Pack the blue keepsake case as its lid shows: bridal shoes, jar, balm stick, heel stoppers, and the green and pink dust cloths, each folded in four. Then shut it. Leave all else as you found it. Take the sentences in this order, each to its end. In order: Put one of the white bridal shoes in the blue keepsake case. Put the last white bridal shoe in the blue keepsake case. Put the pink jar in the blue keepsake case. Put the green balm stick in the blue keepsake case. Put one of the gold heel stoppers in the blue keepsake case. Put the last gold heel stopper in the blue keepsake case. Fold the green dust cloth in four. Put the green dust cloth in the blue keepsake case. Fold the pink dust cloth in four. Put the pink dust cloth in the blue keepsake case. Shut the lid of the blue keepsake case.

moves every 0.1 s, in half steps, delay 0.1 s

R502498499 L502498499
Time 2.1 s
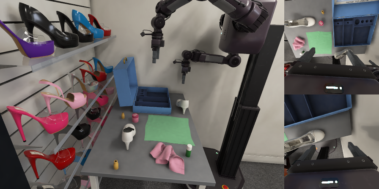C525 R589615571500600500524500597110e680567565 L524558504500600500524500597110e563466444

B500503500
B500511502
B500522503
L501500491 B500532505
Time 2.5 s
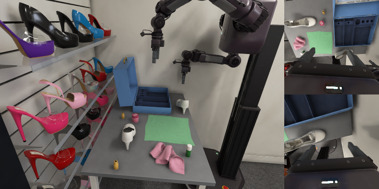C525 R589615569500600499523501597110e679567563 L523557502500600499523501597110e562466442

B500541506
B500549507
B500554507
R503500501 B499556508
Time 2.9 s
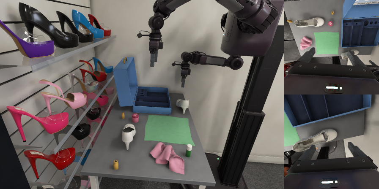C525 R583614548500600500521500598110e674567547 L518558479500600500521500598110e560466423

B499556508
B499554508
B500550507
B500544506
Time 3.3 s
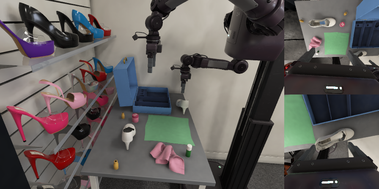C525 R577614522500600500519500598110e668567523 L514558452500600500519500598110e556466397

B500537505
B500528504
B500517502
B500507501
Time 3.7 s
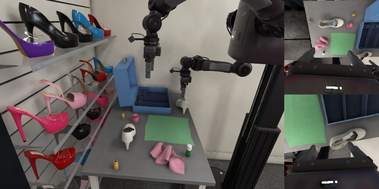C525 R573614506500600500518500598110e664567507 L511558434500600500518500598110e554466379

hold
hold
hold
hold
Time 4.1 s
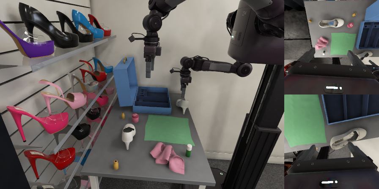C525 R573615507500600500518500598110e663567505 L512557436500600500518500598110e554466378

hold
hold
hold
hold
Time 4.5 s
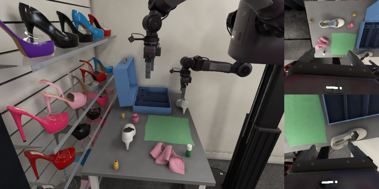C525 R573614506500600500518500598110e663567505 L511558434500600500518500598110e554466377

hold
R501498502
R496496499501498502500
R484492497502492506500
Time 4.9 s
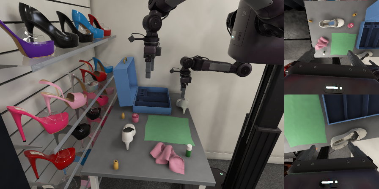C525 R573614506500600500518500598110e663567505 L511557435500600500518500598110e554466377

R471484497506488511500
R459478498507482514500
R447472495509478518500
R440464492512472521500
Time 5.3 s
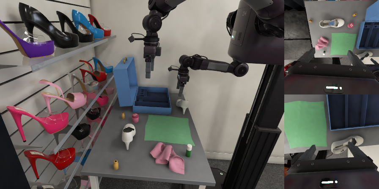C525 R565611505491600504507497600110e660568509 L511558434500600500518500598110e554466377

R432456488515468524500e455506541
R431452484516464526500e450504543
R429448479518460527500e444500552
R431446478521456529500
